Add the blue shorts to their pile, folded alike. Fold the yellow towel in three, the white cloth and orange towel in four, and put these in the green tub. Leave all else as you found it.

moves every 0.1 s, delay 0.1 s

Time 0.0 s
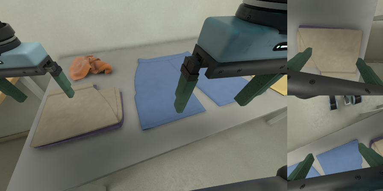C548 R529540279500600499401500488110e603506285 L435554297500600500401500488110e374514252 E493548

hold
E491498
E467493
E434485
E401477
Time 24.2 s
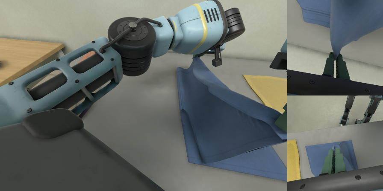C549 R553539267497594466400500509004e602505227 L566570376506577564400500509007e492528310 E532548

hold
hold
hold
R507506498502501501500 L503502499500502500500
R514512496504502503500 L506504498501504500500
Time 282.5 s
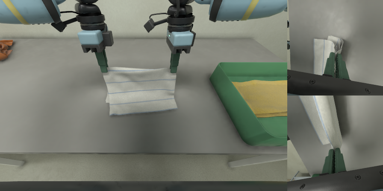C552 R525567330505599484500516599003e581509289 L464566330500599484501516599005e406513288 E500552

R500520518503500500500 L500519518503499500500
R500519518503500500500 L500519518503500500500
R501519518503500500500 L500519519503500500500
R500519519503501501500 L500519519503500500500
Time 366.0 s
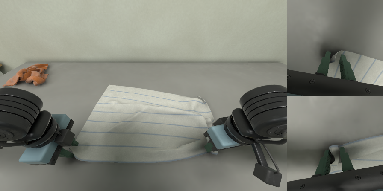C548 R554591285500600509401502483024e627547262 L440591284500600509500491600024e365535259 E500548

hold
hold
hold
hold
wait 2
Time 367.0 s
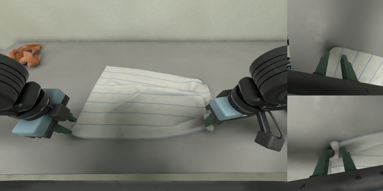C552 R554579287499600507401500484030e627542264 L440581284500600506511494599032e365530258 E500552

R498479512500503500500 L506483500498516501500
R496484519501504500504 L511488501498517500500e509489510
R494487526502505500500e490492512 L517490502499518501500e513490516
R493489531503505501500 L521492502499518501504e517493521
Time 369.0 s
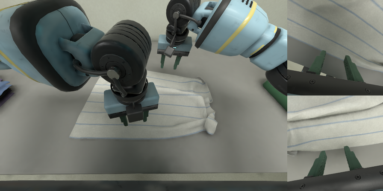C552 R523576351503599516402500518045e580536295 L496578285500600500599500516046e419524294 E500552

R476513524502504500500 L530508498500514500500
R482510516 L521506499500510500500
R491505508501501500500 L511503500
hold
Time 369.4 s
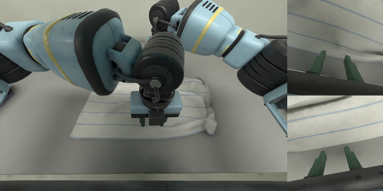C552 R515581359504599517402500522045e568537297 L506581284499600500600501501046e429526296 E500552

L500500500
hold
R500502500 L499502500
R498510500499500500500 L498510499
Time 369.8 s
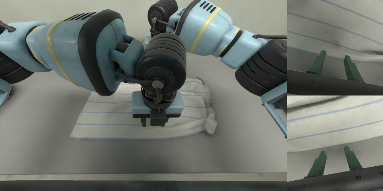C552 R515581359504598517402500522045e568537297 L506581284500600500600500501046e429526296 E500552

R495519501498500500500 L497520497
R494524501497500501500 L496525496
R494523500 L496523497
R497514500 L497514498
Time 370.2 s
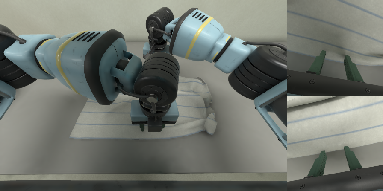C552 R513590359503599514402500522045e565541297 L504590283500600500600500501046e428531297 E500552

L499505499
hold
hold
R500501500 L499502498
R500503500 L498503496
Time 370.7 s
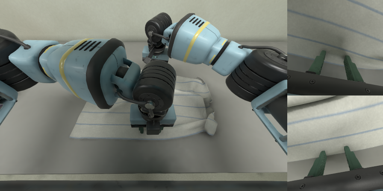C552 R513591359503599514402500522045e565542297 L504592282500600500600500501046e428532297 E500552

L499503497
hold
hold
hold
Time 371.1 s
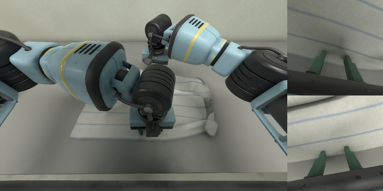C552 R513592359503599514402500522045e565543297 L504593281500600500600500501046e427533297 E500552

R500502500 L500502500
R500504500 L500503500
R500505500 L500504500
R500504500 L500504500
R500503500
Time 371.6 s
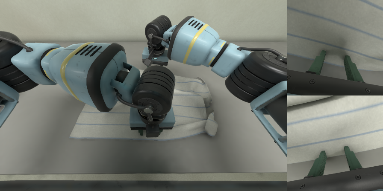C552 R513593359503599514402500522045e565543297 L504593282500600500600500501046e428533297 E500552

R500503500499500500500
hold
hold
R500503500500500500494 L500504500500500499493
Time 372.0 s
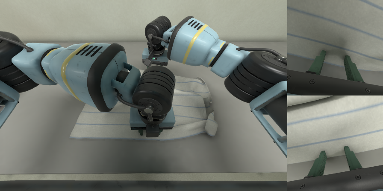C552 R513593359503599514402500522045e565543297 L504593282499600500600501501046e428533297 E500552

hold
hold
hold
R500503501500500500493 L500504501500500500493
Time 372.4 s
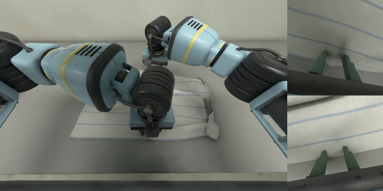C552 R513593359503599514402500522039e565543297 L504593282500600500600500501039e427533297 E500552

hold
hold
hold
R500503500500500501494 L500504501500500499493
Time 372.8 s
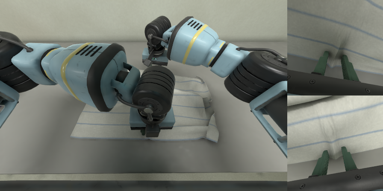C552 R513593359503599514402500522032e565543297 L504593282500600500600500501033e428533297 E500552

hold
hold
hold
R500503500499500500493 L500504500500500500493
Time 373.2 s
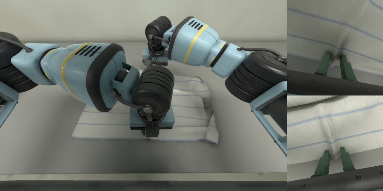C552 R513593359503599514402500522026e565543297 L504593282500600500600500501026e427534297 E500552

hold
hold
hold
R499503501500500500493 L500504500500500500493
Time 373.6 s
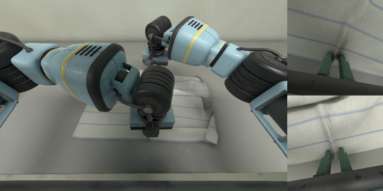C552 R513593359503599513402500522019e565543297 L504593282500600500600500501019e427533297 E500552

hold
hold
hold
R500503500500500500494 L500504501500500500494
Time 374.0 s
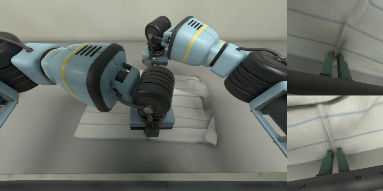C552 R513593359503599513402500522012e565543297 L504593282500600500600500501013e427533297 E500552

R500503500500500500494 L500504501500500500494
R500503501500501500495
hold
R500503500500500500500
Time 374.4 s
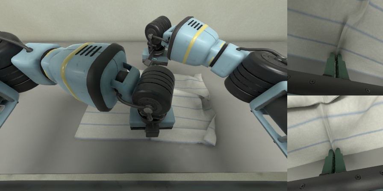C552 R513593359503599514403500522003e565543297 L504593282500600500600501501005e427533297 E500552

hold
hold
hold
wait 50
R501493504500499500500 L500494500500504499500
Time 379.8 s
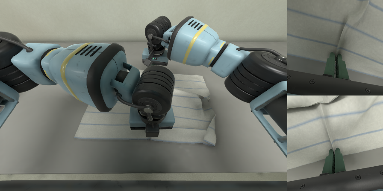C552 R513593359503599514402500522003e565543297 L504593282500600500600500501005e427533297 E500552

R503483507500497500500 L499483500499507500500
R504470509501495500500 L497470499498510500495
R506463509502496500500 L495462499497512500500
R509459510501501499500 L491459500497512500500e492478496
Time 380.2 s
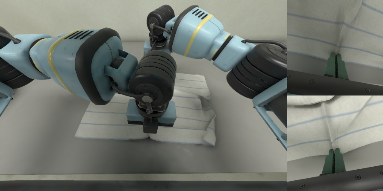C552 R515580363502599516401500517002e564537297 L502580281499600496599500485002e426528296 E500552

R512459509500506499500 L489458501497510501500
R513460507500508500500 L486460502497509501500
R515461504500510500500 L483462503497510501500
R516466500499512500500 L481465504498512500500
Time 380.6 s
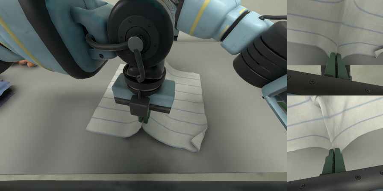C552 R520564365504599515404500528002e561527296 L496565282498600493596500473002e421520294 E500552

R517469497498513501500 L480469505499514500500
R519471494498514501500 L479471507500514500500e483480490
R520472491498515501500 L478472508500515500500e482475487
R520473487497515501500 L476473509500515500500e481475485
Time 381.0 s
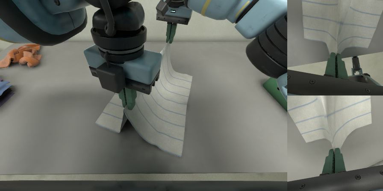C552 R528551363506599511412500547002e564520295 L487551285496600493588500453002e413512290 E500552

R519475486497515501500 L476475510500515501500e480483487
R516476485498515501500e516481493 L477476511500515500500e484491491
R514477485498515501500e517476491 L478477510501515500500e486495491
R513476483499515501500e517476490 L479477511501515500500e486489489
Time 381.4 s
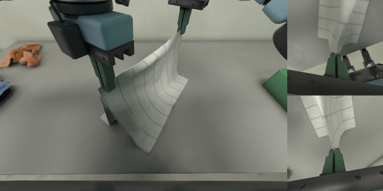C552 R536539356506600507426500567002e571512292 L476540290495600494574500433002e406507285 E500552

R512477480499515501500e518481490 L479477511501515500500e487487488
R511477477499515501500e520486490 L479477512501515499500
R510479476499515501500e520484488 L479479512501515499500
R509480474499515501500e520483487 L481480513501515500500e491495492
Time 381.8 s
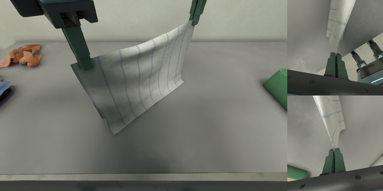C552 R540531347506600505441499580002e579505287 L468531295495600496559500420002e400504281 E500552

R508481472499515501500e520486487 L482482512501515500500e491491490
R506484471499515501500 L483484511501515499500e492493492
R503486470499515501500 L485486510501515499500e492496493
R501489469499515502500 L486489510501515499500e493496493
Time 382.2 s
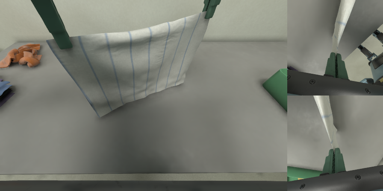C552 R542523333505600503463499593002e588500282 L460523300496600498538500407002e397501278 E500552

R501489468499515502500 L488490509501515499500e494495493
R501490466499515502500 L489491508501515498500e494496494
R500492464499515502500 L490492507501515498500e494497494
R500494462499515503500 L491493507501515498500e495498495
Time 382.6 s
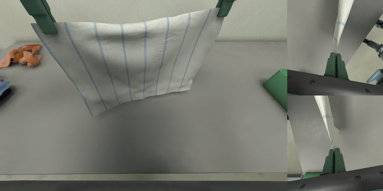C552 R542519318503600501484499599002e596498277 L456519304498600500516500401002e394500275 E500552

R499495461499514503500 L492495506501515499500e496498496
R499496468499512502500 L494497504500511499500e496500497
R499498478499508501500 L496498503500508499500e498501499
R499500489499504501500 Le499501500
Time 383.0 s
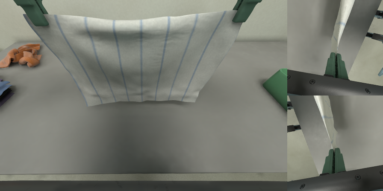C552 R542518307500600500498500600002e602496272 L454518305500600500502500400002e392499274 E500552

R500500497 L500500501
hold
hold
hold
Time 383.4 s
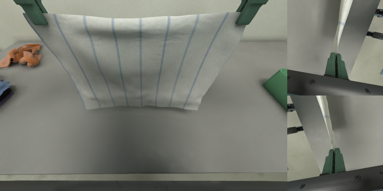C552 R542518306500600500499500600002e603496271 L454518305500600500501500400002e392500274 E500552

hold
hold
hold
hold
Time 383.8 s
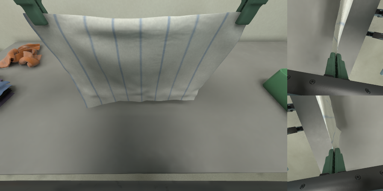C552 R542518306500600500499500600002e603496271 L454518305500600500501500400002e392500274 E500552

hold
hold
hold
hold
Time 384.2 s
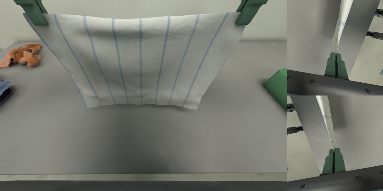C552 R542518306500600500499500600002e603496271 L454518305500600500501500400002e392500274 E500552

hold
hold
hold
hold
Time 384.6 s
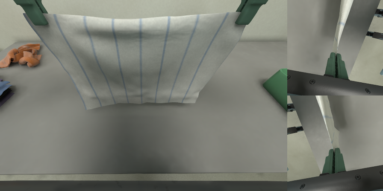C552 R542518306500600500499500600002e603496271 L454518305500600500501500400002e392500274 E500552

hold
hold
hold
hold
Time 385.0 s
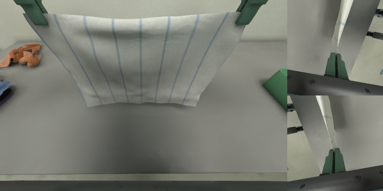C552 R542518306500600500499500600002e603496271 L454518305500600500501500400002e392500274 E500552

hold
hold
hold
hold
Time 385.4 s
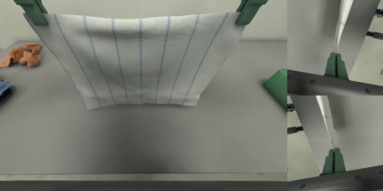C552 R542518306500600500499500600002e603496271 L454518305500600500501500400002e392500274 E500552

hold
hold
hold
hold
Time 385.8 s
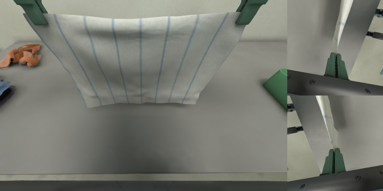C552 R542518306500600500499500600002e603496271 L454518305500600500501500400002e392500274 E500552

hold
hold
hold
hold
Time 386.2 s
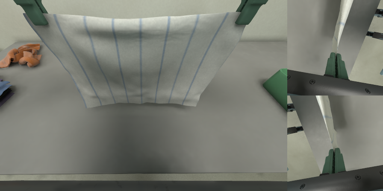C552 R542518306500600500499500600002e603496271 L454518305500600500501500400002e392500274 E500552

hold
hold
hold
hold
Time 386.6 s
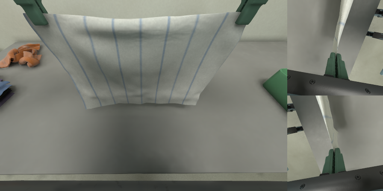C552 R542518306500600500499500600002e603496271 L454518305500600500501500400002e392500274 E500552

hold
hold
hold
hold
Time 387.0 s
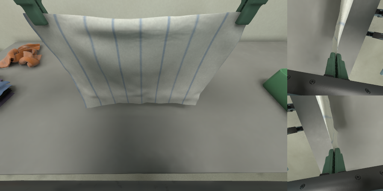C552 R542518306500600500499500600002e603496271 L454518305500600500501500400002e392500274 E500552

hold
hold
R500506491497500500500 L500506491497500500500
R500513484495500500500 L500514483495500500500
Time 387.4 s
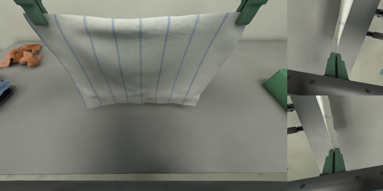C552 R542520304500600497499503600002e603496271 L454520303500600497501497400002e392500274 E500552

R501522490 L500522490496501500500
R500527504 L500527504
R500527520501501500500 L499527520501500500500
R500522530502501500500e496508508 L499522531503500500500e502510507
